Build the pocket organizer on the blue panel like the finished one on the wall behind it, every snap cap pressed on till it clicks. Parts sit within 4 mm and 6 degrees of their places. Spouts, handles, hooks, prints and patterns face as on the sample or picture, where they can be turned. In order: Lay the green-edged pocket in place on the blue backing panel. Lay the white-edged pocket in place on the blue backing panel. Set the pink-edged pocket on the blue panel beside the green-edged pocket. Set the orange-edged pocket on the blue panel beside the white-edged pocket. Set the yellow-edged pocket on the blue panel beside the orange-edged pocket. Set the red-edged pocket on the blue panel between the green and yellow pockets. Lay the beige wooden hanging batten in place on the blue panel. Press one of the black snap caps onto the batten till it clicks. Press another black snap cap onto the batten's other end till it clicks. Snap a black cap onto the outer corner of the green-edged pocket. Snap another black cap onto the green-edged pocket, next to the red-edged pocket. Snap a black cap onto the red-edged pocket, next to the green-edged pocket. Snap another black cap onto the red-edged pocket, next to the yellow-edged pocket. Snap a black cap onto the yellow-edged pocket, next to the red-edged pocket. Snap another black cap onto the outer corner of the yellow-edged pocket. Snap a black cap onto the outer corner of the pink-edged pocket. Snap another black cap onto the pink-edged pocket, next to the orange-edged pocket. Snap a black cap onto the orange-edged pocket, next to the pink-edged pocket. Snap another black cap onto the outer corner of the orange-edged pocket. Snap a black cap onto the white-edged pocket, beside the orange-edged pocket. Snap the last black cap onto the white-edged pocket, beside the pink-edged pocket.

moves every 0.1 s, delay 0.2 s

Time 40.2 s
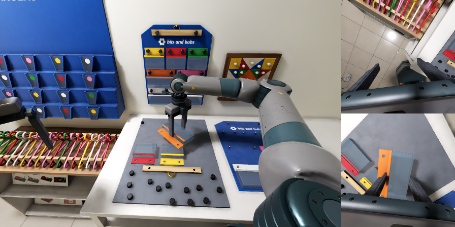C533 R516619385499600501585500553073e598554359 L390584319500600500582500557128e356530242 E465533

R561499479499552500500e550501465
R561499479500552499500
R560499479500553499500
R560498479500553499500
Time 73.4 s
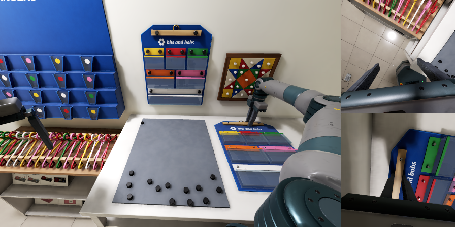C533 R627634422500600500495500400024e626558337 L390584319500600500582500557128e355530242 E465533

R500499499500500500514
hold
hold
hold
R499497499
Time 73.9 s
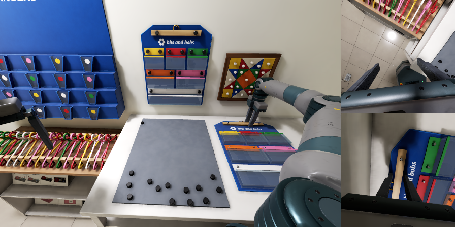C533 R627634422500600500495500400038e626558337 L390584319500600500582500557128e355530242 E465533

R499492499
R499484498
R499477493
R499473486500499500500
R498476474500495500500
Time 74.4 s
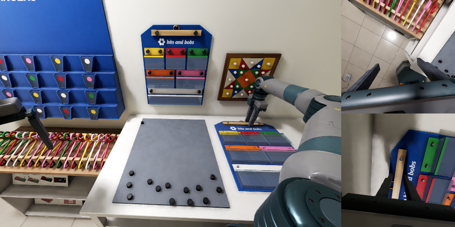C533 R626630422500600500495500400038e626558337 L390584319500600500582500557128e355530242 E465533

R494481463500490500500
R480487461500483500500
R463490466500475500493
R441493477500466500500
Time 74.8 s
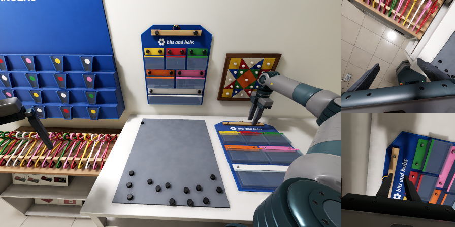C533 R624624412500600500505500400038e634558327 L390584319500600500582500557128e355530242 E465533

R425496486499460500500
R415498493499456500500
R412499497499454500500
R411499499499454501500
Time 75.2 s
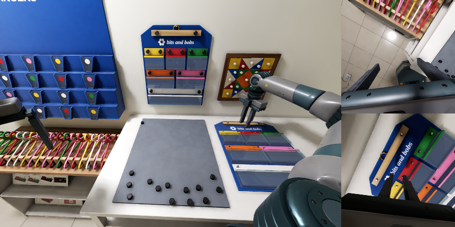C533 R602622407501600500546500411031e634557328 L389584319500600500582500557128e355530242 E465533

R411499499499454501500
R411499499500454501500e462495539 Le501500502
R410499499500453501500
R411498500500453501500
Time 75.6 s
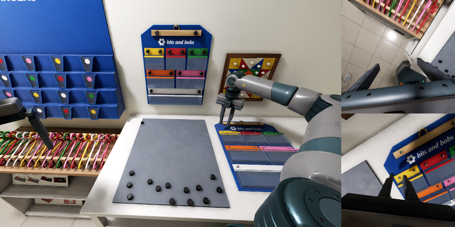C533 R573623407501600500585499447031e624557340 L390584319500600500582500557128e355530242 E465533

R411498499500454501500
R411498499500454501500
R411499499500454501500
R411499500500454500500
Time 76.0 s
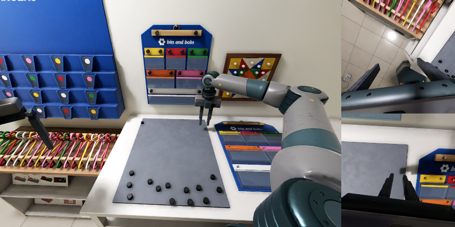C533 R543623408500600500600500498031e608555353 L390584319500600500582500557128e356530242 E465533

R411499500500454500500e432496532
R411498500500454501500
R411498500500454501500
R412499499500454501500
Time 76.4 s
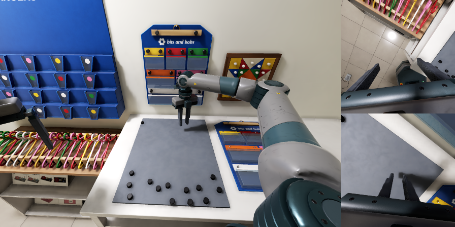C533 R514622409501600499587500550031e586554364 L390584319500600500582500557128e356530242 E465533

R412499499501454501500
R414499500501455501500
R417499501501457501500
R427499503501462501500
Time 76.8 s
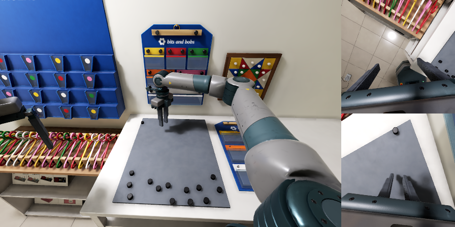C533 R485622409500600499550500587031e560554371 L390584319500600500582500557128e356530242 E465533

R439501506501469500500
R458503514501477500500
R473505523501484500500
R486507531501491501500
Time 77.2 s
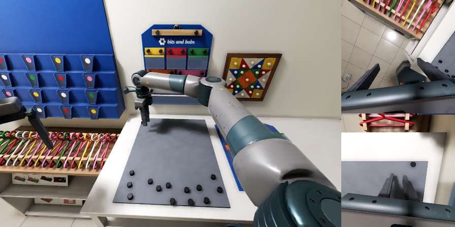C533 R463623412501600499513501599031e538554371 L390584319500600500582500557128e356530242 E465533

R492508535501495501500
R496507530
R498505522
R500502512
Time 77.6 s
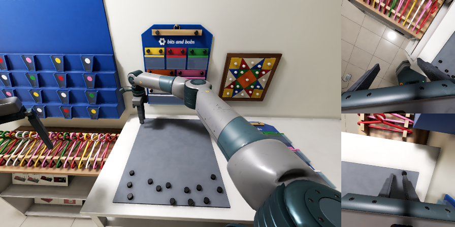C533 R459626423500600499504501600031e525556369 L390584318500600500582500557128e356530241 E465533

hold
hold
hold
hold
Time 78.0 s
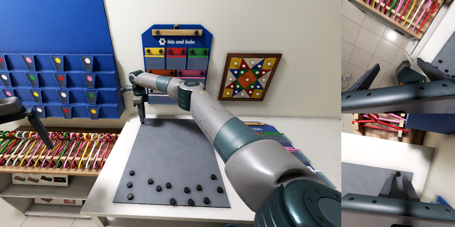C533 R459627426500600500504500600031e522557368 L390584318500600500582500557128e356530241 E465533

hold
hold
R502499498
hold
R502499498
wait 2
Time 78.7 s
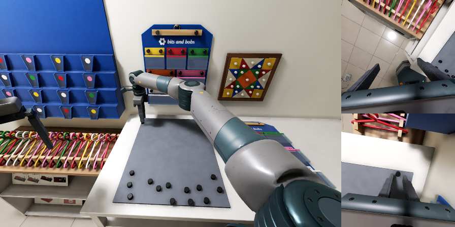C533 R459627426500600500504500600031e523557368 L390584318500600500582500557128e356530241 E465533

R500502498
R499506498
R497511498
R497515498
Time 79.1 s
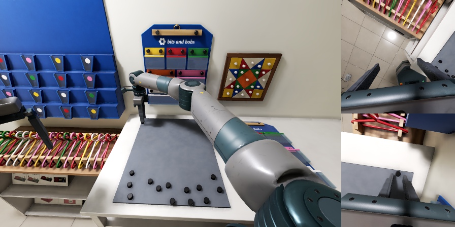C533 R459628426500600500504500600031e523557368 L390584318500600500582500557128e356530241 E465533

R498514498
R499510498
R500505499
hold
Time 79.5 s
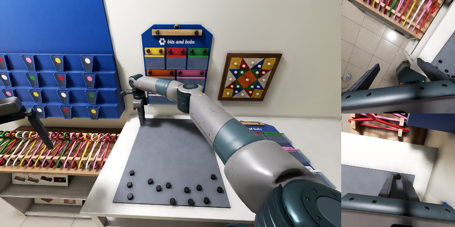C533 R458632426500600500504500600031e522560368 L390584318500600500582500557128e356530241 E465533

hold
R501499498500500500469
hold
hold
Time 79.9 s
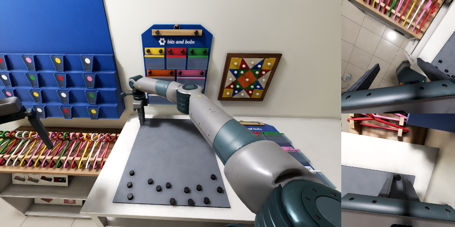C533 R458633426500600500504500600019e521560368 L390584318500600500582500557128e356530241 E465533

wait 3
R501492499
R501484498
R501474496
R503468493
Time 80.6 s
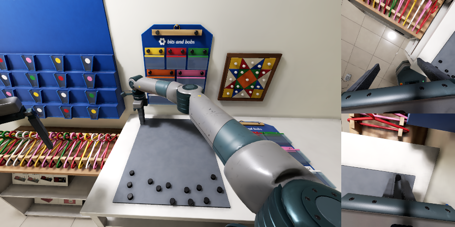C533 R458632426500600500504500600018e522559368 L390584318500600500582500557128e356530241 E465533

R513470489
R526478486
R548486488
R566492491e571496507
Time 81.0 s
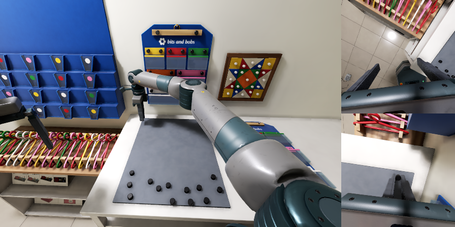C533 R460623424500600501504499600018e529554370 L390584318500600500582500557128e356530242 E465533

R581496494e579498504
R588498496e580497499
R591499497
R591499497
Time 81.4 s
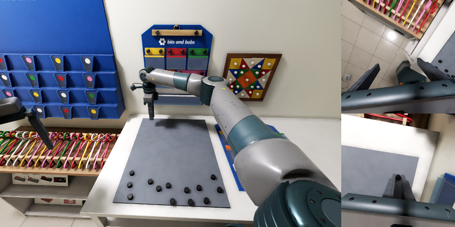C533 R481621421500600501504499600018e555553371 L390584318500600500582500557128e356530241 E465533

R591499497
R591499497
R591499498
R591499498
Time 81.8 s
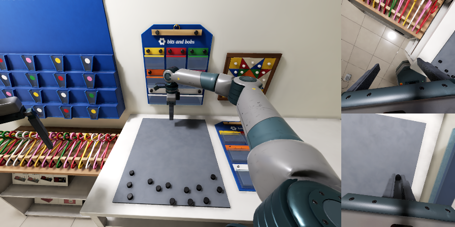C533 R511620420500600501504499600018e581553366 L390584319500600500582500557128e356530241 E465533

R590499498
R590499497
R590498497
R590498497
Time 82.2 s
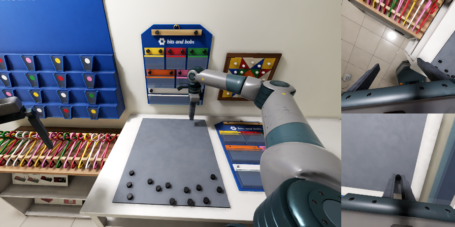C533 R541620420500600500504500600018e603555356 L390584319500600500582500557128e356530242 E465533

R589498498
R586499498
R577499499
R566500500
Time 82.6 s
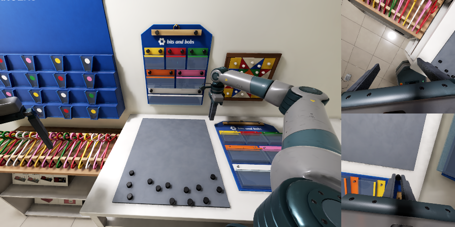C533 R571620419500600500504500600018e618556345 L390584319500600500582500557128e356530242 E465533

R550501503
R536502506
R520504509e494498504
R509504510e490498508
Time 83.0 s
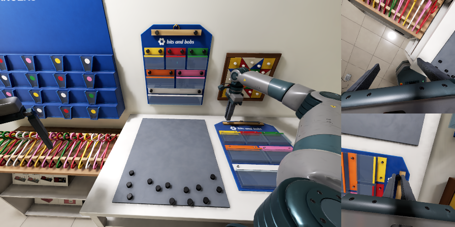C533 R592621420500600500504500600018e623557340 L390584319500600500582500557128e355530242 E465533

R502503508e491498508
Re494499506
hold
hold
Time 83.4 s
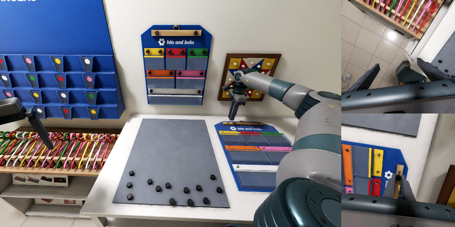C533 R596623423500600500504500600018e621556342 L390584319500600500582500557128e355530242 E465533

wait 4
R498498499
hold
hold
hold
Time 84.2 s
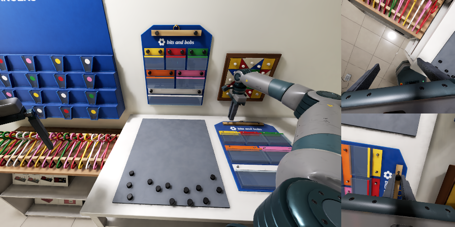C533 R596623424500600500504500600018e621556342 L390584319500600500582500557128e355530242 E465533

hold
R499502498
R498507498
R497511499
R496513499
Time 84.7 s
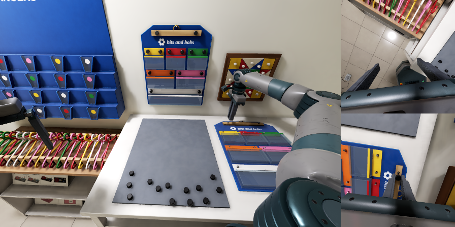C533 R595624423500600500504500600018e621557342 L390584319500600500582500557128e355530242 E465533

R497513499
R498512499
R499511499
R500509499
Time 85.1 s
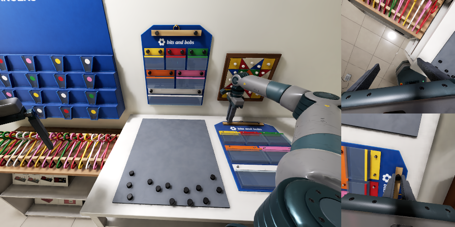C533 R594629424500600500504500600018e621557342 L390584319500600500582500557128e355530242 E465533

hold
hold
R500500498
hold
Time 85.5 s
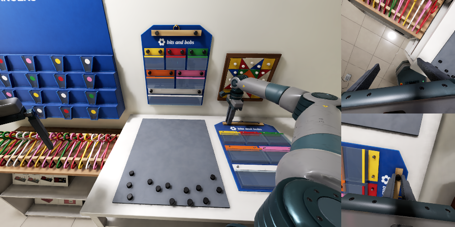C533 R594632424500600500504500600018e621558343 L390584319500600500582500557128e355530242 E465533

hold
R500504498
R500507498
R500511498
R500514498
R500514498
hold
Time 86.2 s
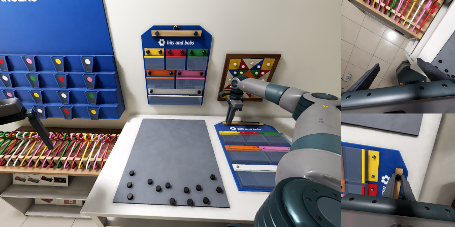C533 R594632424500600501504499600018e621558343 L390584319500600500582500557128e356530243 E465533

R500509498
R500503498
R500499498
R500496498
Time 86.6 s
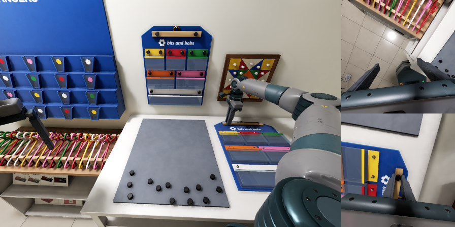C533 R594632425500600501504499600018e621558344 L390585319500600500582500557128e356530243 E465533

hold
hold
hold
R500496498500500500511
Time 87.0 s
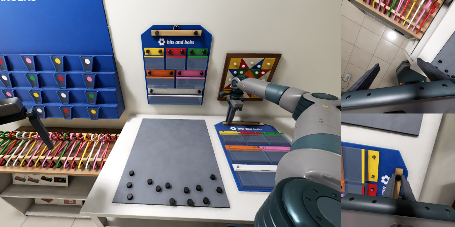C533 R594632423500600500504500600018e621558342 L390584319500600500582500557128e355530242 E465533

hold
hold
hold
R499498500
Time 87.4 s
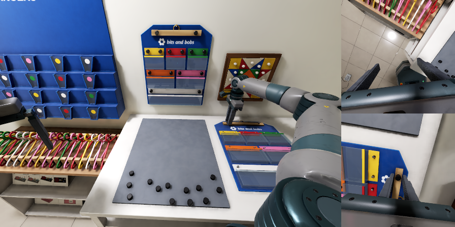C533 R594631423500600500504500600029e621558342 L390584319500600500582500557128e355530242 E465533

R499492499
R498485498
R490477492
R479474485
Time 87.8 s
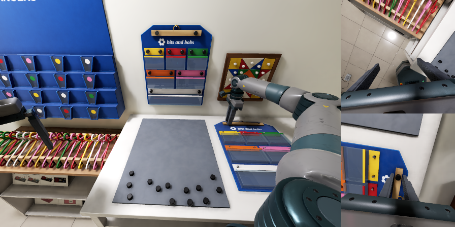C533 R594630423500600500504500600029e621558342 L390584319500600500582500557128e355530241 E465533

R461477473
R446483463499500500503
R434490455
R429495451
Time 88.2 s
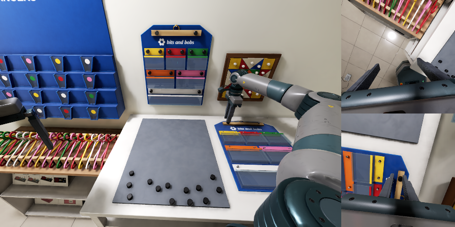C533 R586623418500600501504499600029e622557341 L390584319500600500582500557128e355530242 E465533

R426498449e491497508 Le501500502
R425499449
R425499448
R425499448
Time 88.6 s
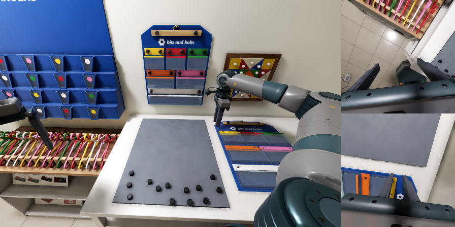C533 R563621403501600500505500600032e621556342 L390584319500600500582500557128e355530242 E465533

R425499448
R425499449e462495528
R425499449
R425499449
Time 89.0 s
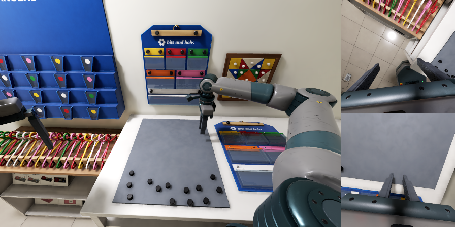C533 R538621387501600500505500600032e612555350 L390584319500600500582500557128e356530242 E465533

R425499448
R425499448
R425499448e430494530
R426499449
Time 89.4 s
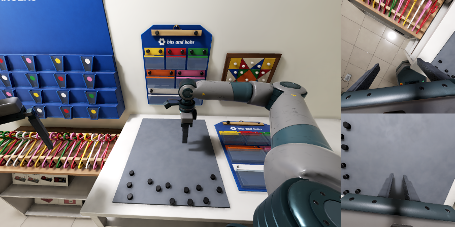C533 R513621371501600500505500600032e594554361 L390584319500600500582500557128e356530242 E465533

R426499449
R427499450
R431501452
R437503456
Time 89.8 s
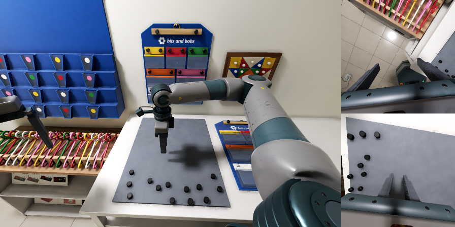C533 R488619355501600500505500600032e568551369 L390583319500600500582500557128e356529242 E465533

R448506463
R459510471e448505500
R473512480e465506499
R484512488
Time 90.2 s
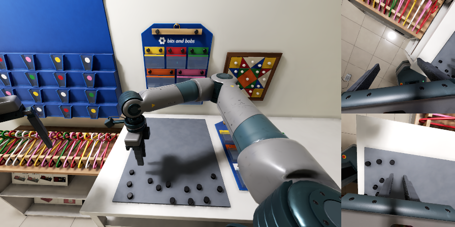C533 R468621341501600500505500600032e545551371 L390583319500600500582500557128e356529242 E465533

hold
hold
hold
hold
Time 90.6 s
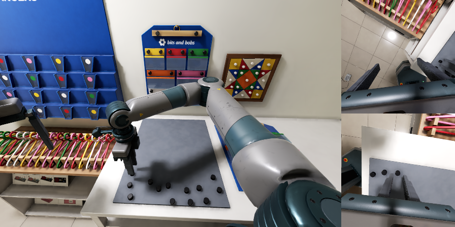C533 R462626337501600499505501600032e540554371 L390585319500600500582500557128e356530242 E465533

hold
hold
R501500499
R502500499
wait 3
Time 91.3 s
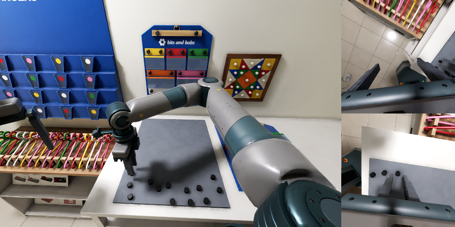C533 R462627337500600499504501600032e540555371 L390585319500600500582500557128e356530242 E465533

R499503499
R498507499501500500500
R497513498
R496517498
R497516498
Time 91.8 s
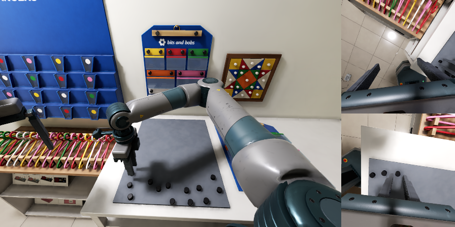C533 R462628337500600500505500600032e539556371 L390585319500600500582500557128e356530242 E465533

R499512499
hold
hold
hold
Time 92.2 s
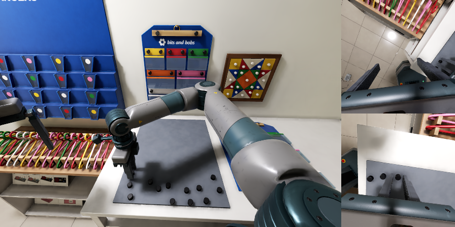C533 R461633337500600500505500600032e538559371 L390585319500600500582500557128e356530242 E465533

R500499499500500501468
hold
hold
hold
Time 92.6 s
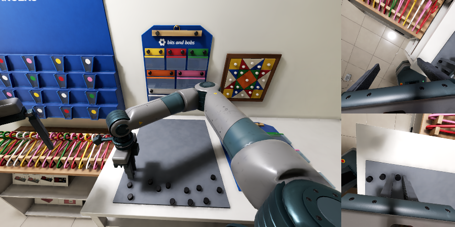C533 R461634337500600500505500600018e538559371 L390585319500600500582500557128e356530242 E465533

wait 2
R501493499
R502485500
R509474503
R519468508
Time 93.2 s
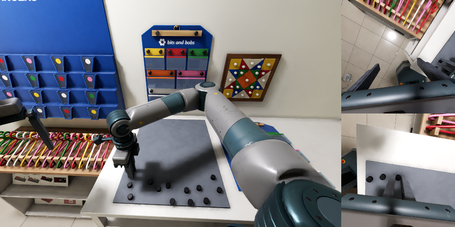C533 R461633337499600500505500600018e539558371 L390585319500600500582500557128e356530242 E465533

R538470516
R555477525e564485499
R570487532500500499500
R577493535
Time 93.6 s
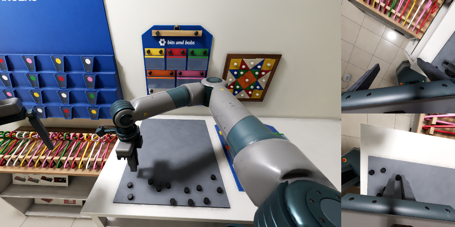C533 R469623341499600500504500600018e551553371 L390585319500600500582500557128e356530242 E465533

R581497536
R581498537
R581499537
R581499537e582503464
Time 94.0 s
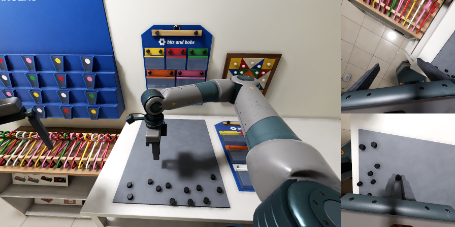C533 R494621352499600500504500600018e581553366 L390584319500600500582500557128e356530242 E465533

R581500537e577502460
R581499537
R581499536
R581499536
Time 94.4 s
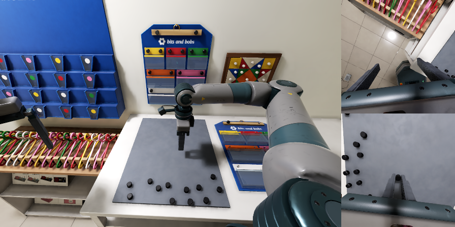C533 R520620365499600500504500600018e608553353 L390584319500600500582500557128e356529242 E465533

R581499536
R581499537
R581499537
R580499537
